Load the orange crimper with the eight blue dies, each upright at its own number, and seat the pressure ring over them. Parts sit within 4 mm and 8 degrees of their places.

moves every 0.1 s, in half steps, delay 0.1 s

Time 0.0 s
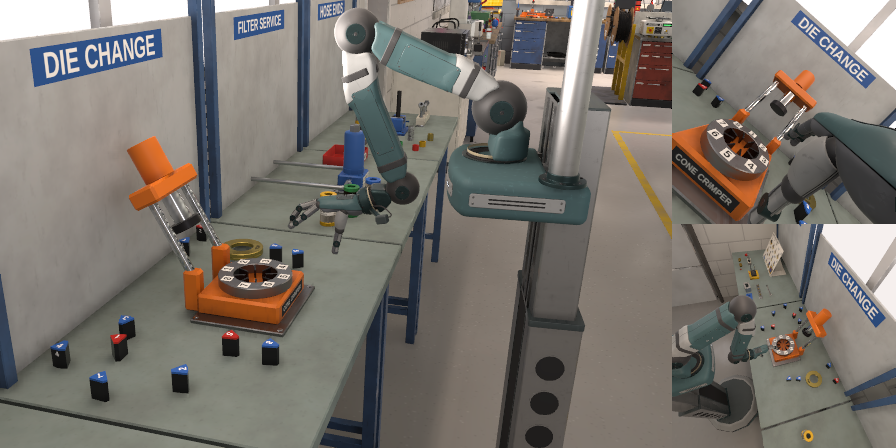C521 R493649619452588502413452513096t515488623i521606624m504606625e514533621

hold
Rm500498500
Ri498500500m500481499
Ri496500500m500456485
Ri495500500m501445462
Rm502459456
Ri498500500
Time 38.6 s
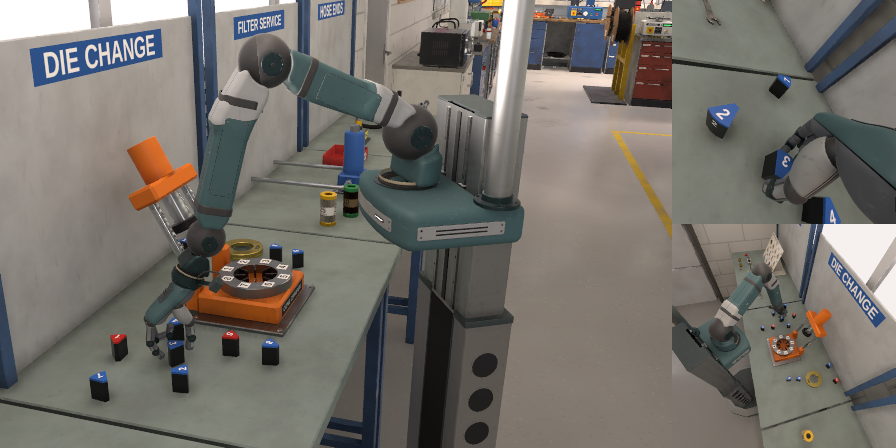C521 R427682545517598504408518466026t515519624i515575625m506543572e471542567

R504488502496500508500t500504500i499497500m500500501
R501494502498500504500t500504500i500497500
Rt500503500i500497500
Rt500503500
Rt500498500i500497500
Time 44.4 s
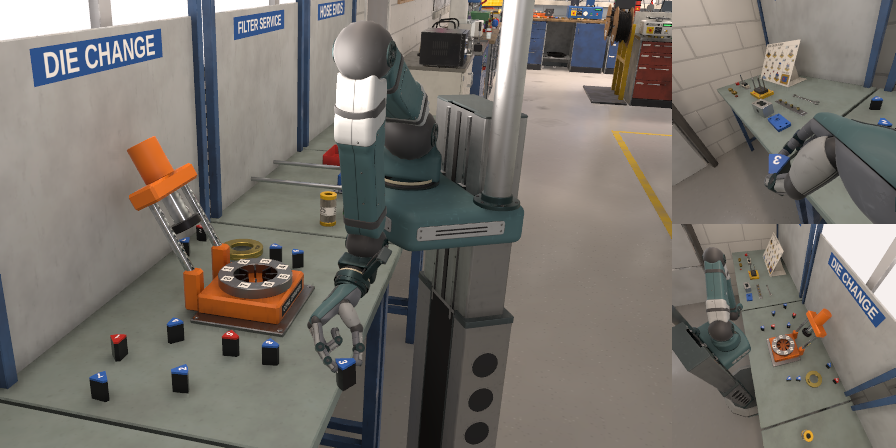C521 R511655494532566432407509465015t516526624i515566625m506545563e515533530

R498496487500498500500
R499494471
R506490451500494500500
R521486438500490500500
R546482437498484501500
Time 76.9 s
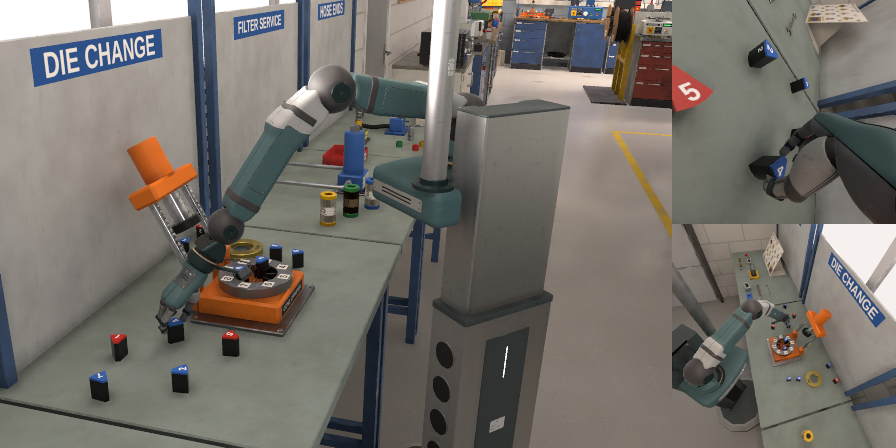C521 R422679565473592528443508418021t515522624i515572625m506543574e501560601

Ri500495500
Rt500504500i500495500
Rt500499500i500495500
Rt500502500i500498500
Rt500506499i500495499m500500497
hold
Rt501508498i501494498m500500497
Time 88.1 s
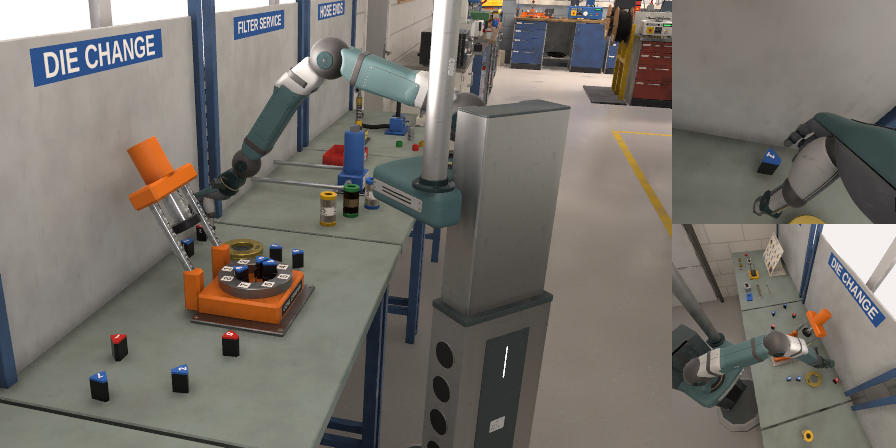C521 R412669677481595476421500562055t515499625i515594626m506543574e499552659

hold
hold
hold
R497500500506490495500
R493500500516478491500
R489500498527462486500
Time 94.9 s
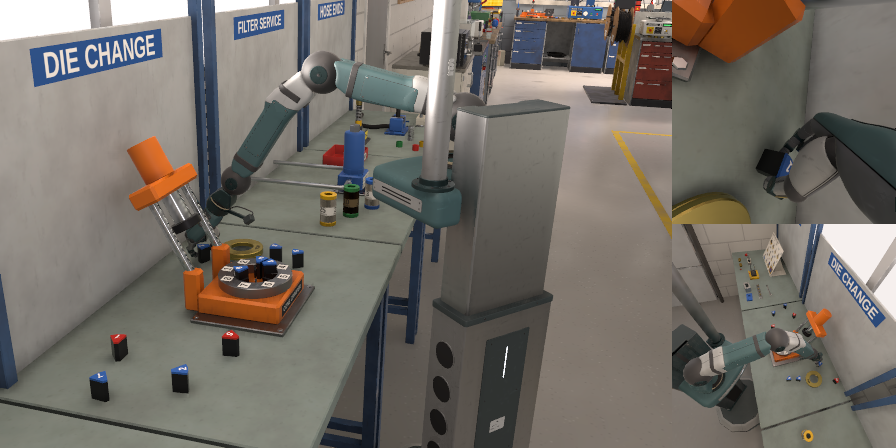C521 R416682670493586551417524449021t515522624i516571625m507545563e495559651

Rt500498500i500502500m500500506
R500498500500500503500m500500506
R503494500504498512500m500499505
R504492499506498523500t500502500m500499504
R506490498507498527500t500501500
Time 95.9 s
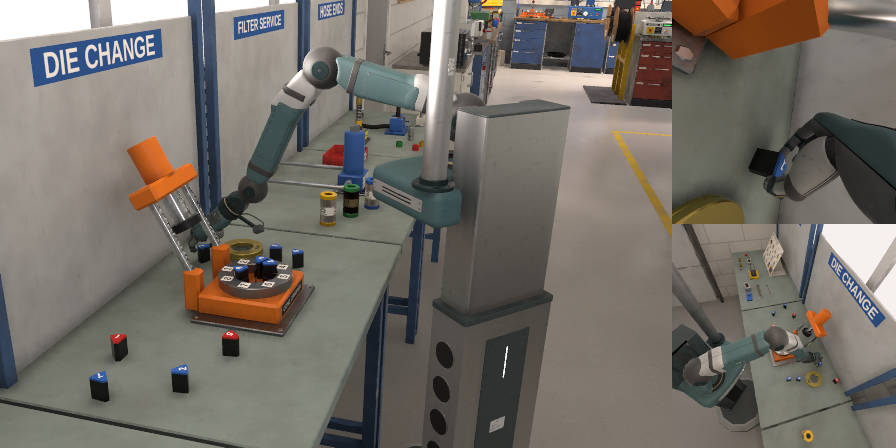C521 R416679670474579555415509448019t515523624i516571625m507543574e496556651

Ri500496500
Ri500496500
Rt500501500i500501500
Rt500505499i500497499m500500499
Rt500507499i500496499m500500497
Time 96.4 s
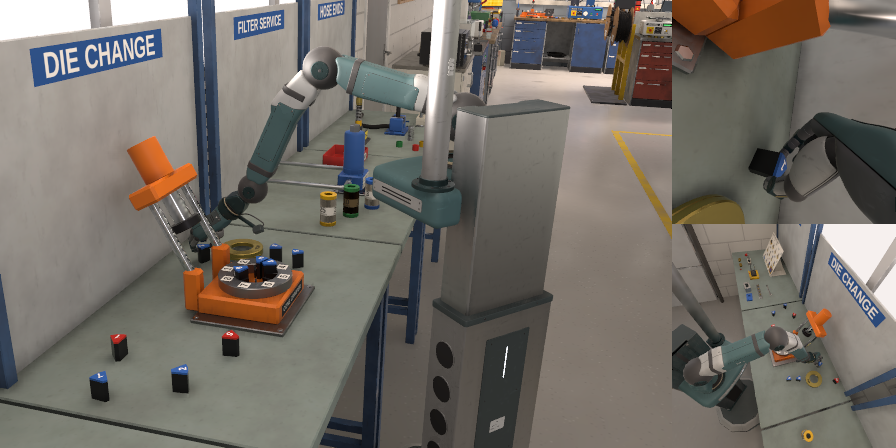C521 R416679670474579555415509448017t515523624i516568625m507543574e496556651

R500498500498502501500
R498498501490508497500m500500497
R497498502481518491500i501495499m500500497
R496498505469530485500m500500497
R493498507461542484500t501506499m500500497
R493498507461548487500
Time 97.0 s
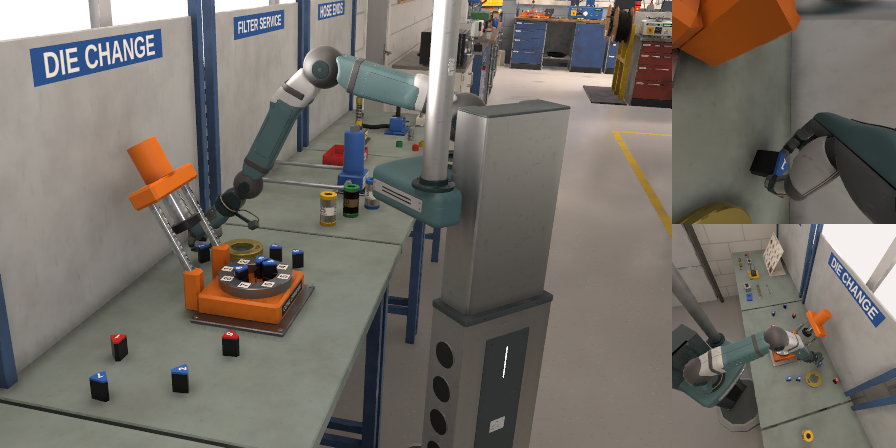C521 R416679670486587547409508459016t515525624i516567625m507543569e496556651

R495498506460552489500m500501498
R497498507461554494500
R499498508464554499500
R499498508465556503500
R501500509466556505500
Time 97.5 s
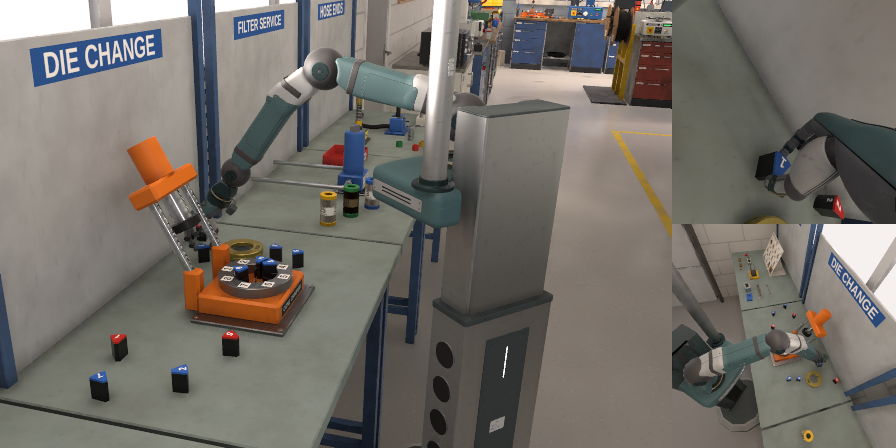C521 R416679671508599512400508504016t515525624i516567625m507544566e496557654

R503500508467556509500
R505500506468556513500
R505500506467556516500
R506502505470552517500
R506502505475540516500
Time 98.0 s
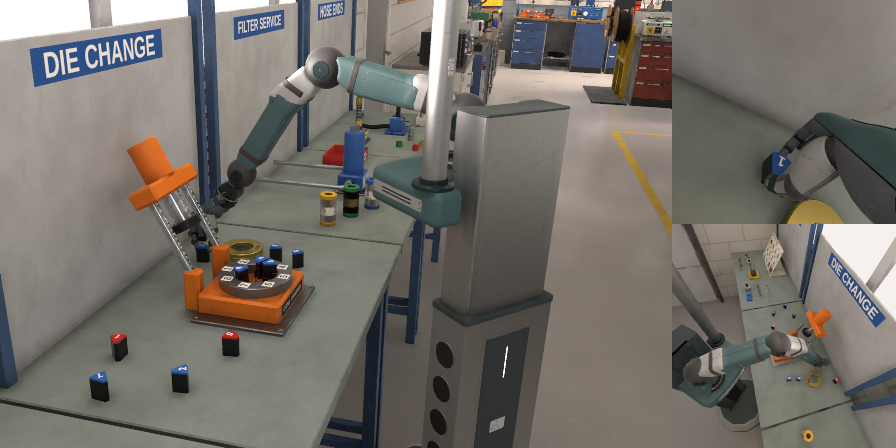C521 R416679671496598479415508552016t515525624i516567625m507544566e497557657

R505500504482528513500
R502500503491516509500
R501500502
R500500500500500500500
R500500500
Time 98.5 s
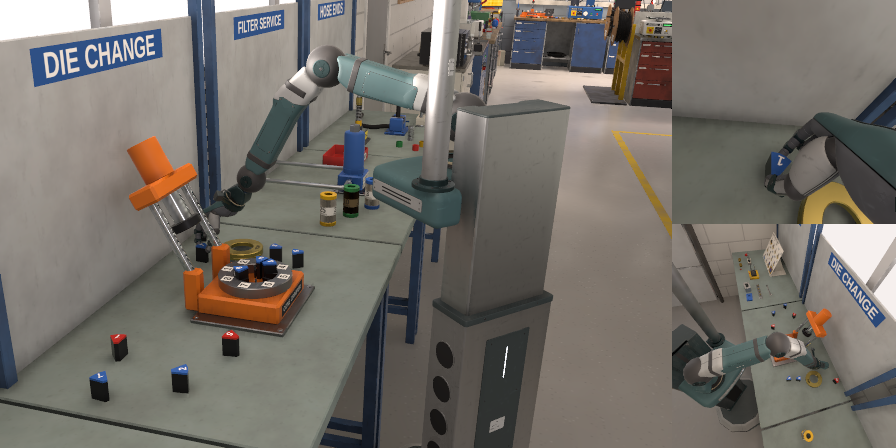C521 R416679671480593468428508569016t515525624i516567625m507544566e497556658

Rt500507499i500493499m500500499
Rt501513497i501488497
Rt501518495i502483495m500500498
R500496500
R500490500t501519495i502483495m500501498
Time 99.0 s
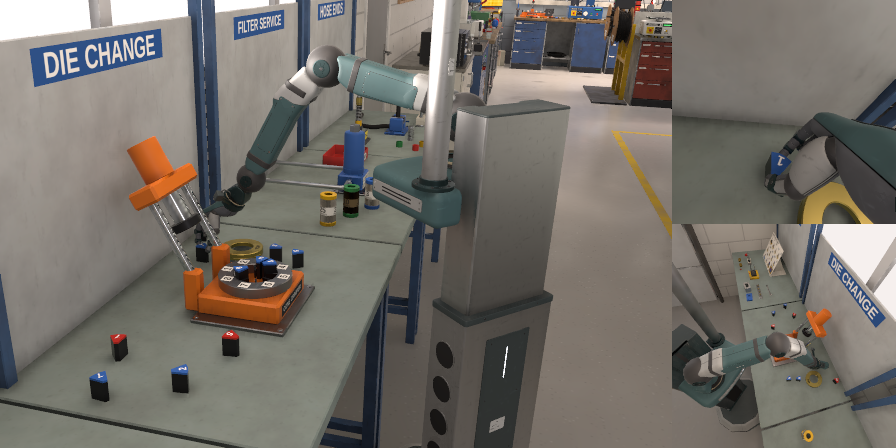C521 R416679671481593468428508569015t516525624i515566625m507544565e497556658

R500474500
R503456498
R512438489500498500500
R522428476502496499500
R537424459502492499500t501517495i503482494
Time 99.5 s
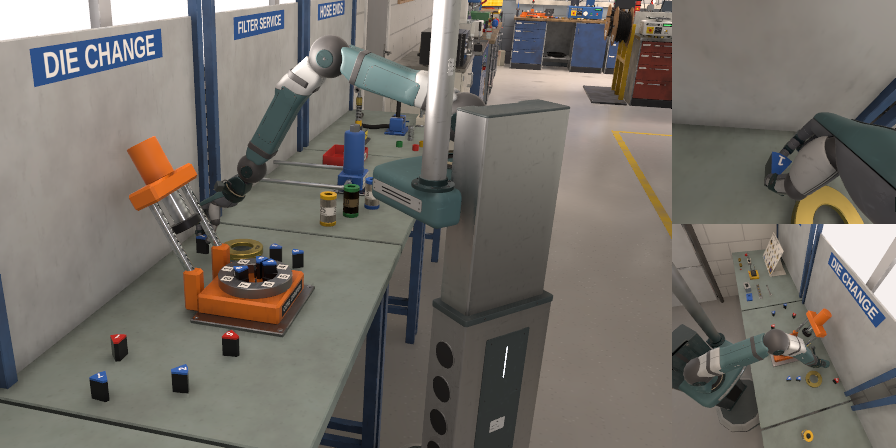C521 R417671670481593468428508568015t515526624i515567625m507545563e500549657

R551426444502490499500
R564430431502486499500
R570434422503484498500
R573434420503482498500
R570436420502482499500
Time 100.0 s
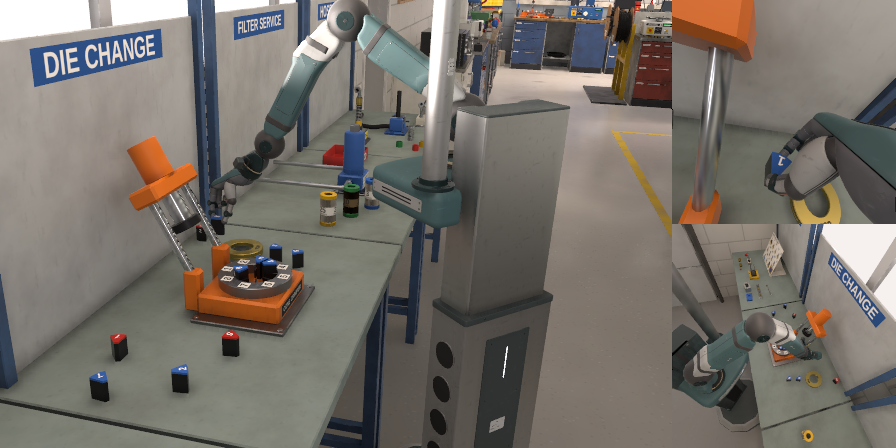C521 R432652655485594469421507560015t515526624i515566625m507545563e511527648

R564450414502480499500
R554468407503476498500
R539496400503472498500
R525522395504470499500
R515538398504472499500
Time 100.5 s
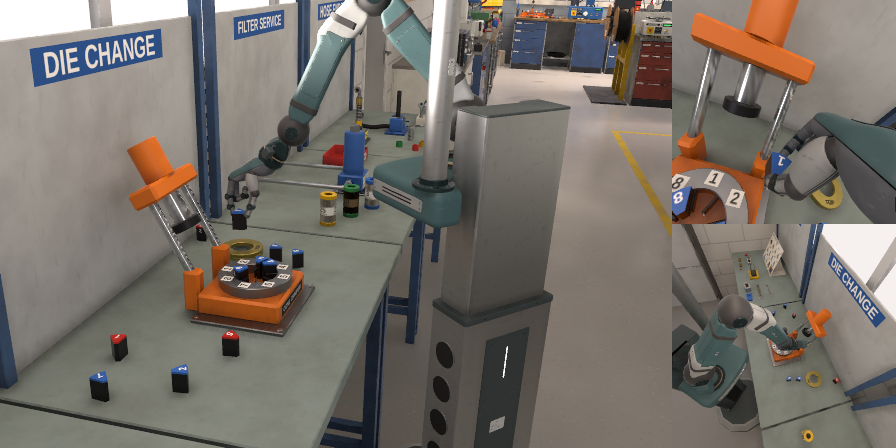C521 R448641633492595470410506543015t515526624i515566625m507545563e523514638

R511540406503474498500
R507532428502480499500
R505520452501488502500
R501508474500494500500
hold
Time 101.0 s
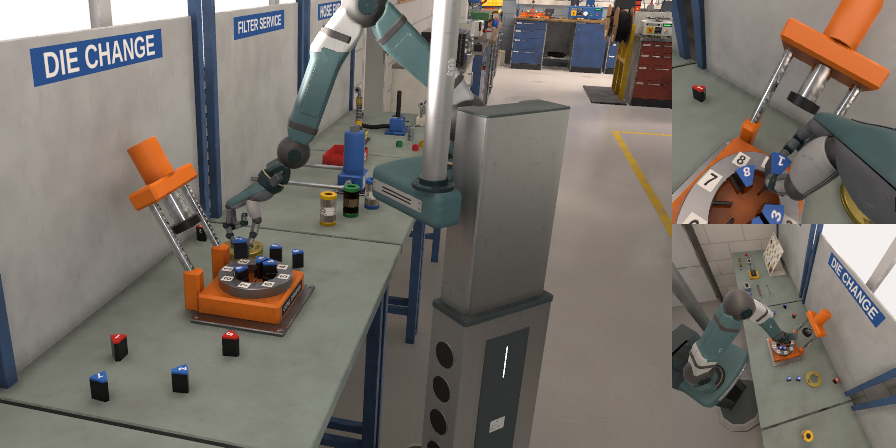C521 R451651612498596472403505524015t515526624i515566625m507545563e517519628

hold
hold
R503504500497502502500
R503512500495506504500
R503522500494506502500
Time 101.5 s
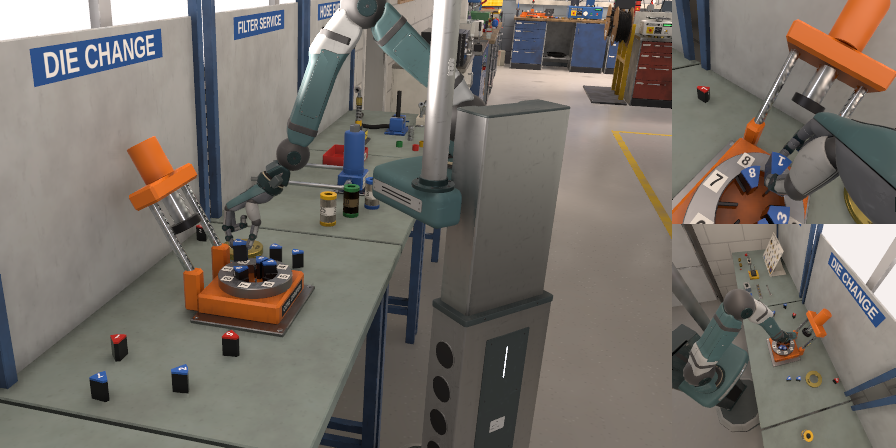C521 R451651611498596471403505524015t515526624i515566625m507545563e516520628

R501530502497506502500
R501528502
R501522502
R501520502500500500500
R500518500
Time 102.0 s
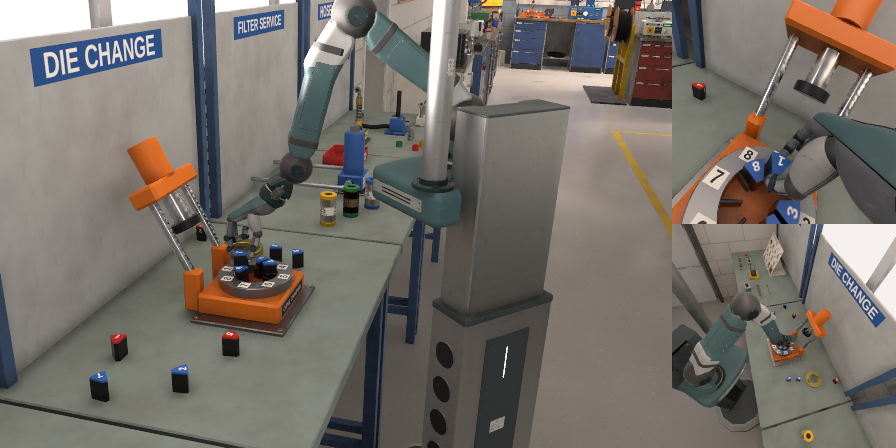C521 R451658611495595469404504528015t515526624i515566625m507545563e512525627

R500520500
R500520500
R501516502
R501510502
hold
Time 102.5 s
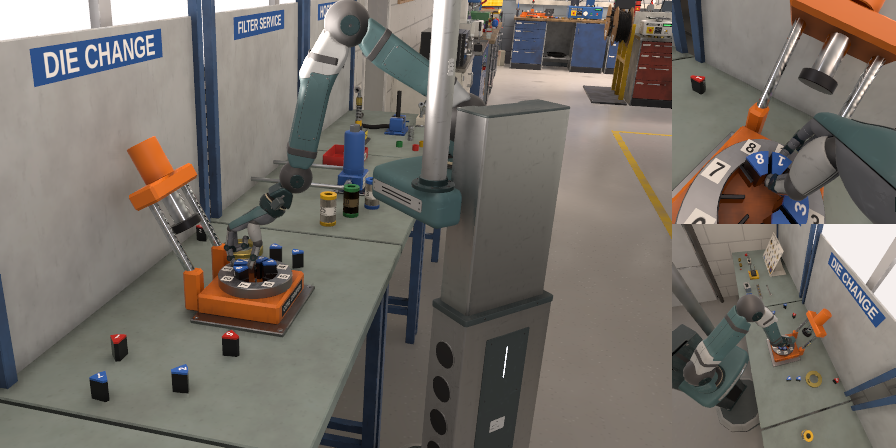C521 R451664611495595469404504528015t515526624i515566625m507545563e508530627

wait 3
R502502499t500513497i502486496
Rt500504499i501495499
Rt500499500i500501500
Rt500497500i500503500
Rt500495500i500504500
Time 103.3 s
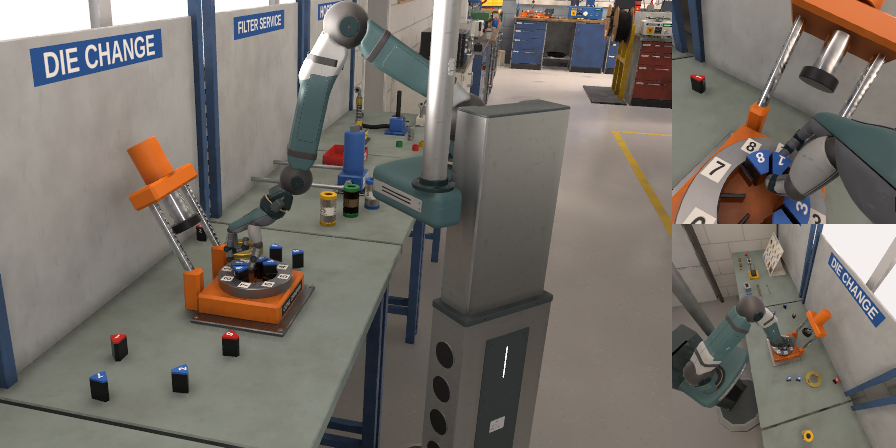C521 R451664611495595469404504528017t515525624i515568625m507545563e508530627

Rt500494500i500505500m500499505
Rt500497500m500500506
Rm499500506
Rt500497500i500504500m499500505
R500494500m500499505
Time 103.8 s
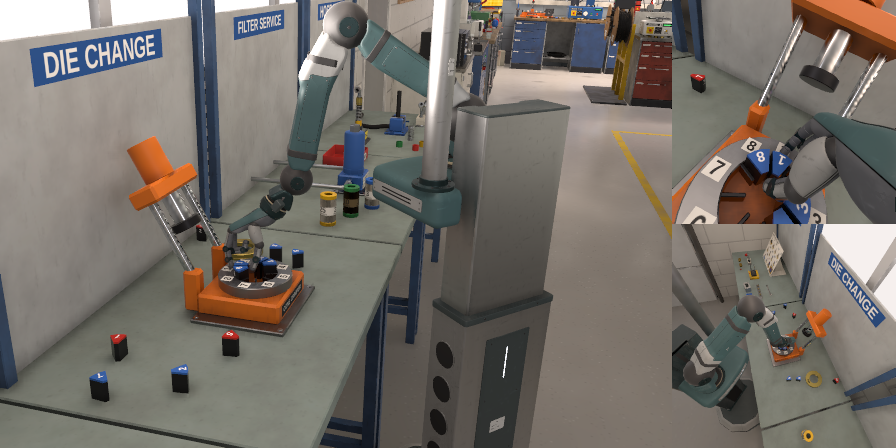C521 R451665611495595469404504528025t515520624i515574625m506545569e508530626

R501486502m500499504
R502472503498504497500m500500502
R504464509495510494500m500500501
R508466521488522487500
R513474535482538478500
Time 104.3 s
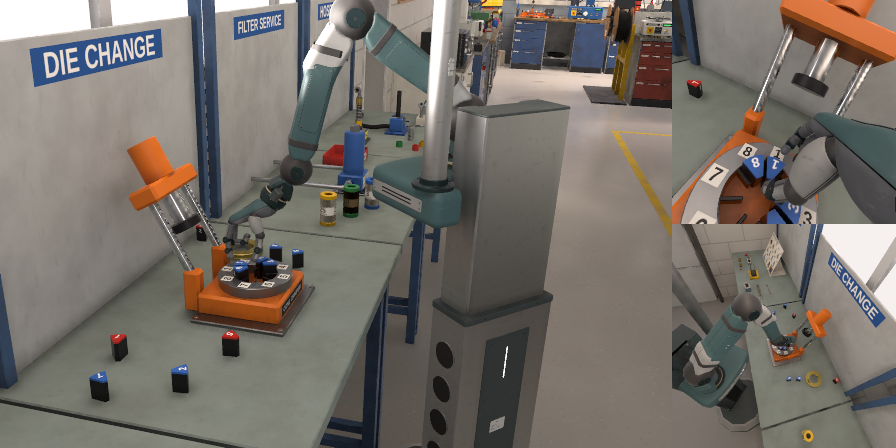C521 R452659612497594466406509533029t515517624i515577625m506544574e511526627

R522490551475554469500
R528506559473568463500
R530512565473574460500
R531512567476576460500
R533512565480578462500
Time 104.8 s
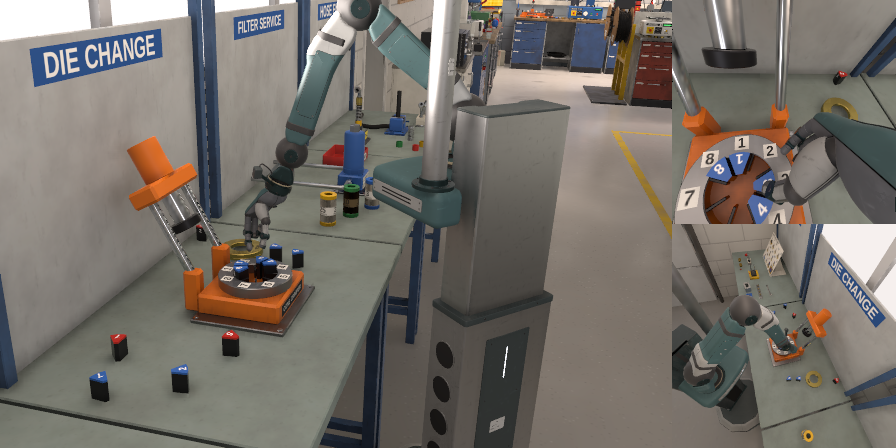C521 R459658626499584446447545571029t515517624i515577625m506544574e515521635

R534514564485580462500
R534514564487580462500
R533512563492580461500
R532510558495578462500
R532510554499578461500
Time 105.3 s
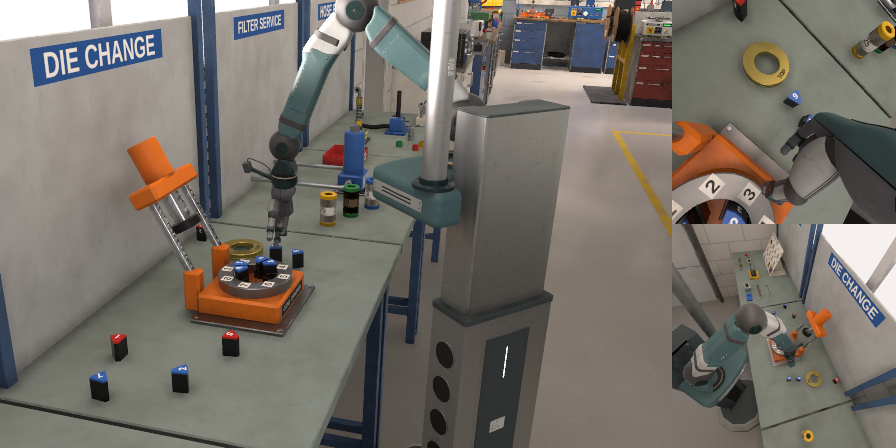C521 R467661642483580442526560576029t515517624i515577625m506544574e514523643

R530510552502576462500
R529510550506576461500
R528510549511574460500
R526508546513572461500
R523508542516566461500
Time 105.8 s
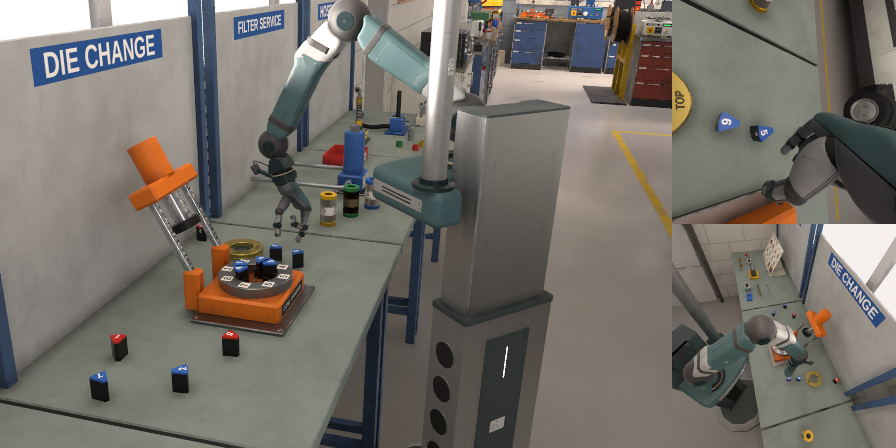C521 R476663658479590462586535536029t515517624i515577625m506544574e510529652

R520508538516556464500
R513506528513540473500
R507504517507524483500
R505502506504512492500
hold
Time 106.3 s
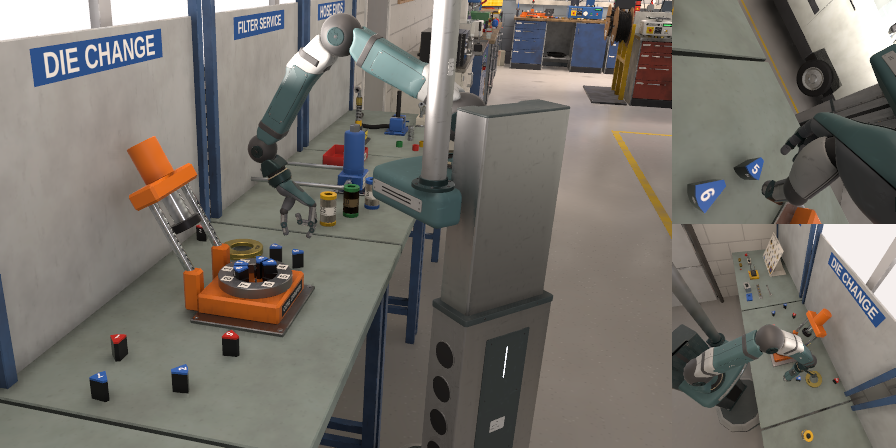C521 R480665666491597479600509501029t515517624i515577625m506544574e505538658

R500500500500500500500
hold
R500502500
R500510500
R500522500
R500538500
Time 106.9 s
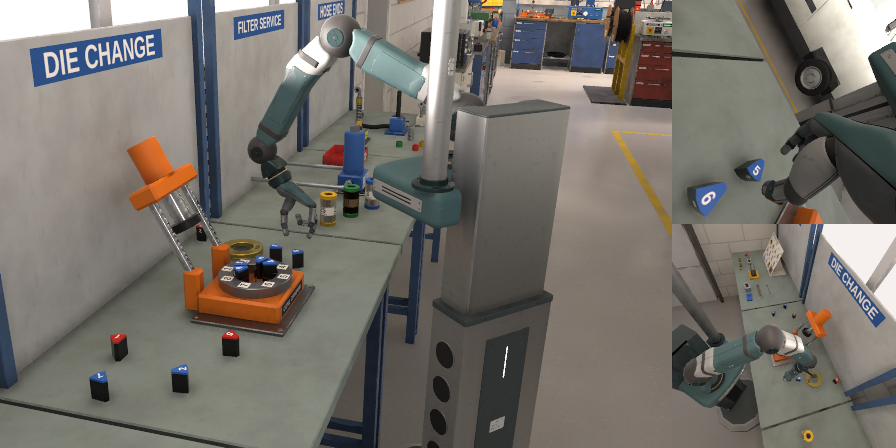C521 R480666666491597479600509500029t515517624i515577625m506544574e505539658

R500548500
R502546499
R500538500
R500526500t501505500i501495500m500500499
R500514500t500502500i500497500m500499500
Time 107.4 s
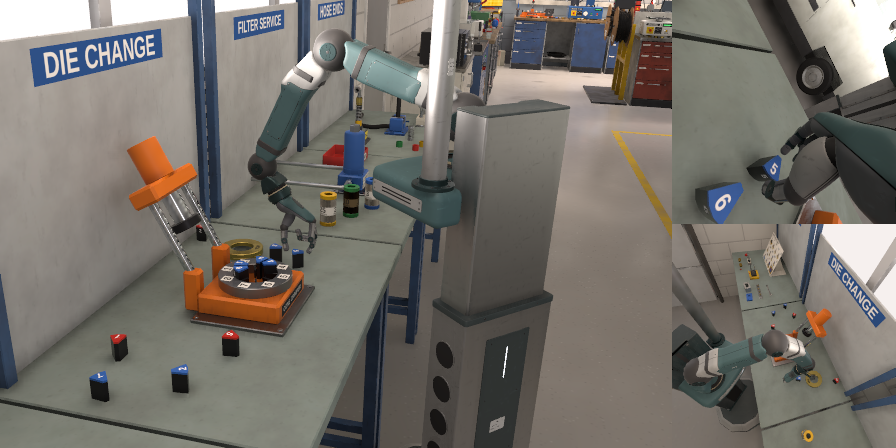C521 R480677666492597479600509500029t515517624i515577625m506544574e501548660

Rt501507499i501493499m500500499
Rt500500501i500501500m500500501
Rt500503500i500496500
Rt500503501
Rt500505500
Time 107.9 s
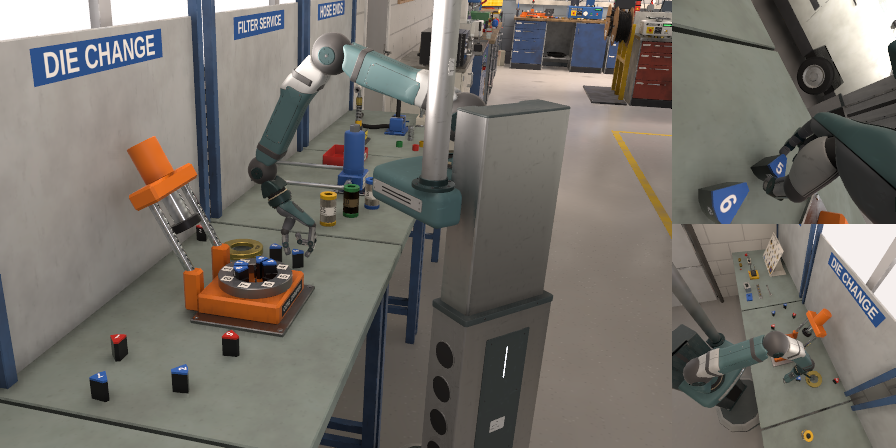C521 R480679666491597479600509500022t515521624i515573625m506544574e500549660

Rt500504500i500496500
Rt500505500i500496500
Rt500501500i499500500
Rt500507498i501494498m500500499
Rt501514496i502487496m500500497
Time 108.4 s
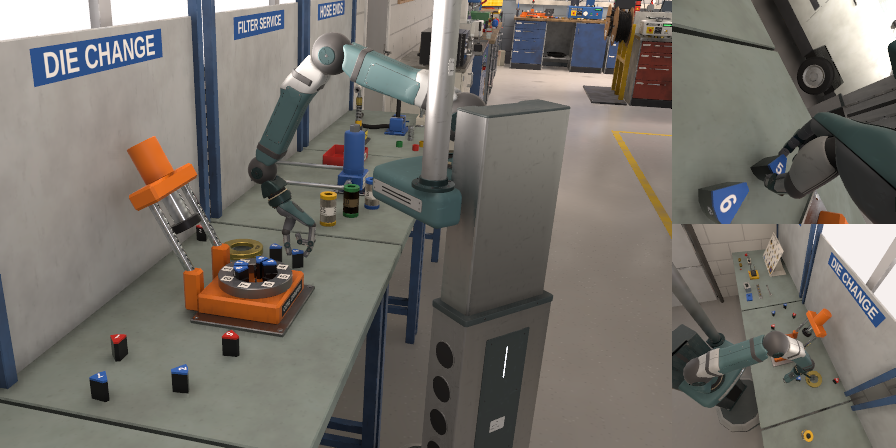C521 R480679666491597479600509500016t515525625i515569625m506544574e500549660

Rt501518494i502483495
Rt501517495m500500497
Rt501517495m500500497
Ri503483496m500500497
Rm500500497
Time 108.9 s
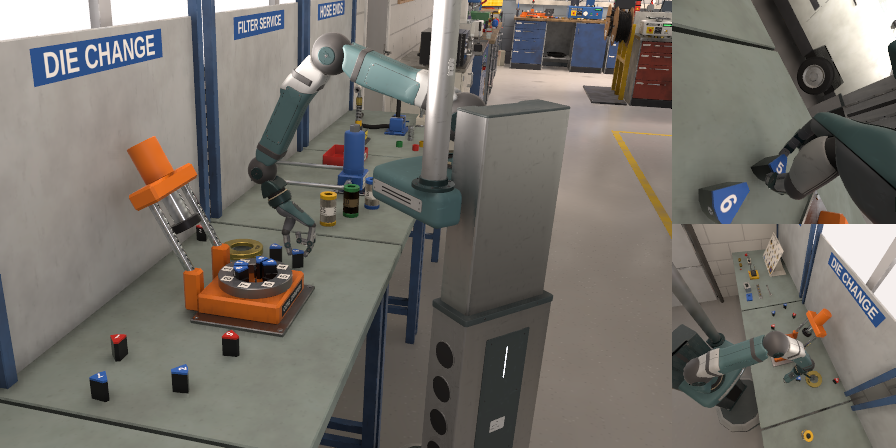C521 R480679666491597479600509500013t516527624i515568625m507544570e500549660

hold
R501496502m500500497
R501492502
R500478500i502483495m500500497
R500462497
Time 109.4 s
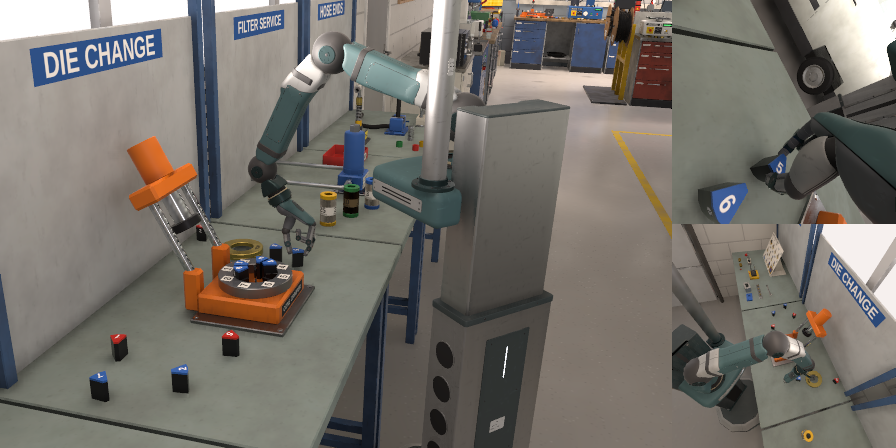C521 R480678667491597479600509500013t515527624i516568625m507544566e501549660

R499444488500496500500
R498434477500492500500m500501498
R493432456500488500500
R491434437499482498500
R489436417499476498500
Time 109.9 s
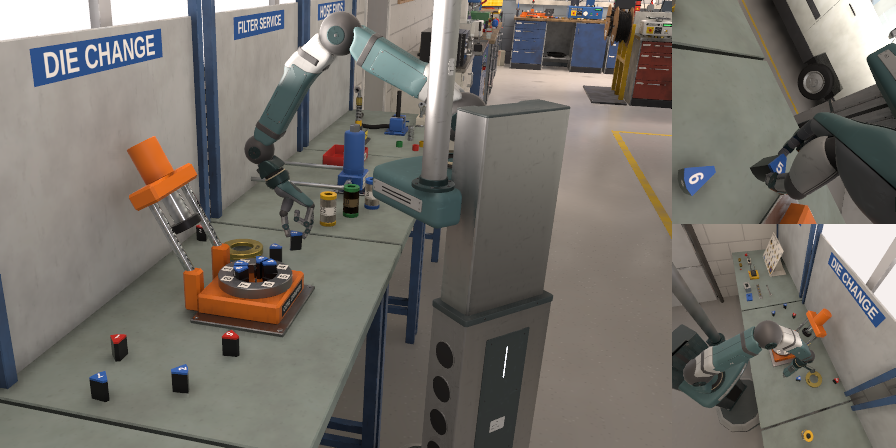C521 R479662659493597479599509508014t515527624i516568625m507545563e505537654

R488440408500472500500
R489448414500474500500
R490454428500478500500
R491466450499484498500
R493478470499490498500
